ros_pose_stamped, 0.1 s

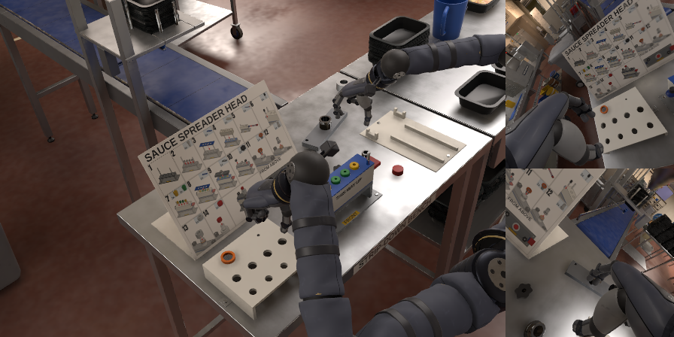R 627 -160 128, 1 0 -100, 99 13 1, 70, tips 15 4 124, 24 89 125, 6 89 125, -10 40 66, -21 39 60. L 461 364 249, 0 0 -100, -100 -9 0, 44, tips 15 -17 125, 24 -76 126, 7 -76 125, -10 -40 66, -22 -39 60. Base. Camera -92 907 1070, 56 -51 -66, -73 -68 -9
right_pose: {position: {x: 0.6265, y: -0.1600, z: 0.1276}, orientation: {x: 0.658, y: 0.753, z: 0.002, w: 0.003}}
right_gripper: {position: 0.0700}
right_thumb: {thumb_x: 0.0148, thumb_y: 0.0040, thumb_z: 0.1241}
right_index: {index_x: 0.0238, index_y: 0.0890, index_z: 0.1252}
right_middle: {middle_x: 0.0061, middle_y: 0.0890, middle_z: 0.1254}
right_ring: {ring_x: -0.0101, ring_y: 0.0399, ring_z: 0.0655}
right_little: {little_x: -0.0214, little_y: 0.0389, little_z: 0.0595}
left_pose: {position: {x: 0.4607, y: 0.3636, z: 0.2487}, orientation: {x: 0.737, y: -0.676, z: -0.002, w: 0.001}}
left_gripper: {position: 0.0445}
left_thumb: {thumb_x: 0.0148, thumb_y: -0.0169, thumb_z: 0.1245}
left_index: {index_x: 0.0242, index_y: -0.0764, index_z: 0.1259}
left_middle: {middle_x: 0.0065, middle_y: -0.0763, middle_z: 0.1255}
left_ring: {ring_x: -0.0101, ring_y: -0.0403, ring_z: 0.0659}
left_little: {little_x: -0.0216, little_y: -0.0385, little_z: 0.0599}
base: {forward: 0.0000, left: 0.0000, turn_left: 0.000}

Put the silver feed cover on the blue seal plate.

right_pose: {position: {x: 0.6421, y: -0.1900, z: 0.1011}, orientation: {x: 0.647, y: 0.762, z: 0.002, w: 0.003}}
right_gripper: {position: 0.0705}
right_thumb: {thumb_x: 0.0148, thumb_y: 0.0041, thumb_z: 0.1242}
right_index: {index_x: 0.0237, index_y: 0.0883, index_z: 0.1251}
right_middle: {middle_x: 0.0061, middle_y: 0.0892, middle_z: 0.1254}
right_ring: {ring_x: -0.0102, ring_y: 0.0401, ring_z: 0.0653}
right_little: {little_x: -0.0211, little_y: 0.0389, little_z: 0.0591}
left_pose: {position: {x: 0.4607, y: 0.3634, z: 0.2488}, orientation: {x: 0.737, y: -0.676, z: -0.002, w: 0.000}}
left_gripper: {position: 0.0446}
left_middle: {middle_x: 0.0065, middle_y: -0.0768, middle_z: 0.1254}
left_ring: {ring_x: -0.0103, ring_y: -0.0411, ring_z: 0.0652}
left_little: {little_x: -0.0214, little_y: -0.0386, little_z: 0.0599}
